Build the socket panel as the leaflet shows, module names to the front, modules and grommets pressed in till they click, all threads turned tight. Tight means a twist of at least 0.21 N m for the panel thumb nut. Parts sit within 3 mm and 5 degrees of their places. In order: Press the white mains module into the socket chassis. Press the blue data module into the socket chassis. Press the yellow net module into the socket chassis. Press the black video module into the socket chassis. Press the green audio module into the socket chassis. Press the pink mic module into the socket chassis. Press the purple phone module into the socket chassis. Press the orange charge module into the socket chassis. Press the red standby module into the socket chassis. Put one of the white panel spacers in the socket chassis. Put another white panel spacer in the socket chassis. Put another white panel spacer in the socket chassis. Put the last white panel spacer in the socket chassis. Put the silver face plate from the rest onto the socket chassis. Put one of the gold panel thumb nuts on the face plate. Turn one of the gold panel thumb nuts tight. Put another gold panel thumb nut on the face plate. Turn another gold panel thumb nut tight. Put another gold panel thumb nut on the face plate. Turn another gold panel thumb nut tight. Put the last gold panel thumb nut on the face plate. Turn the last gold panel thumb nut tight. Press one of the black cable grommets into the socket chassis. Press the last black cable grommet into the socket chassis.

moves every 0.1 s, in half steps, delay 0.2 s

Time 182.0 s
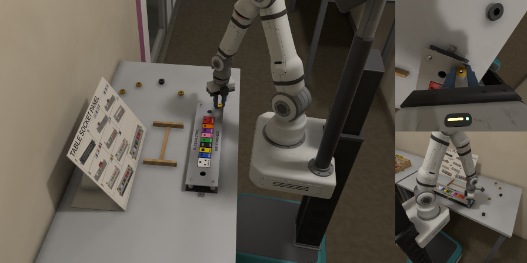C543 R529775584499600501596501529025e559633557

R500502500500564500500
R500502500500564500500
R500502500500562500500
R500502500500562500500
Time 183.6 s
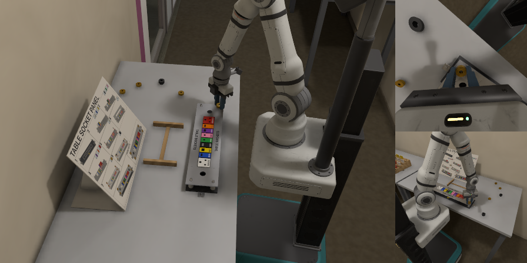C543 R529775584500600501559501420025e559633557

R500502500500514500500
R498502500500530500500
R498502500500534502500
R498502500500528502500
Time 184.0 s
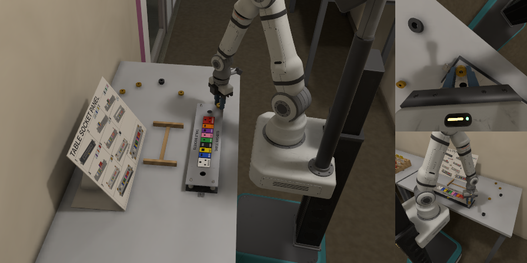C543 R529775584500600501552501415025e559633557

R498502500500518500500
hold
hold
hold
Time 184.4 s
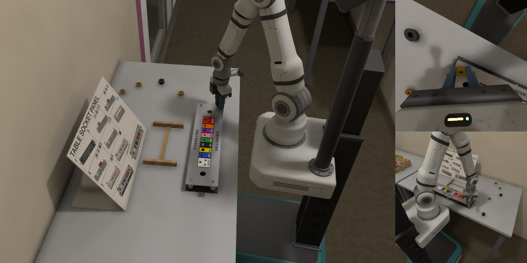C543 R529775584500600501542501409025e559633557

R498502500500504502514
hold
hold
hold
R502492500500498500500
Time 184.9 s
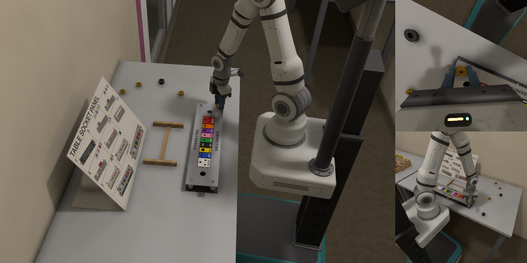C543 R528775584499600501540501409039e559633557

R502476500500496498500
R496464503500482498500
R487464510500458500500
R471472525500432500507
